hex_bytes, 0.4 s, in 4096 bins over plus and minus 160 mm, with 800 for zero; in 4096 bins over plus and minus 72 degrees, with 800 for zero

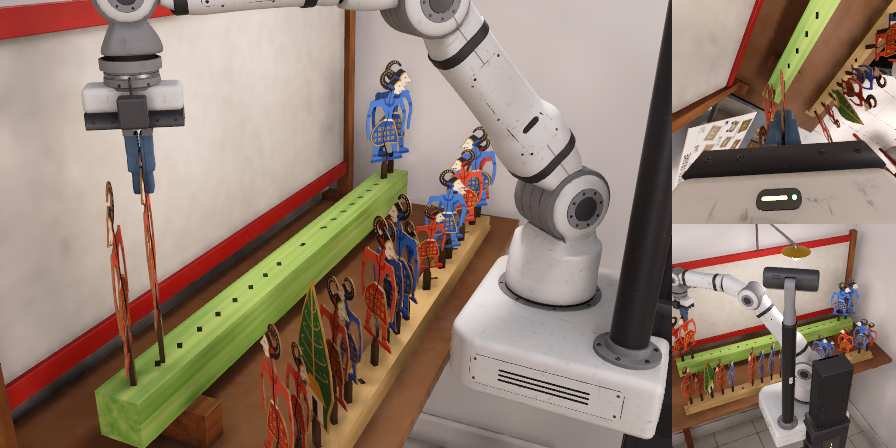R -235 273 802, 0 100 0, 98 0 19, 2. Base. Camera 1468, 0 38 93, 100 0 0

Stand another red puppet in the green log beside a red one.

81D7DA804800800800FFF800800800
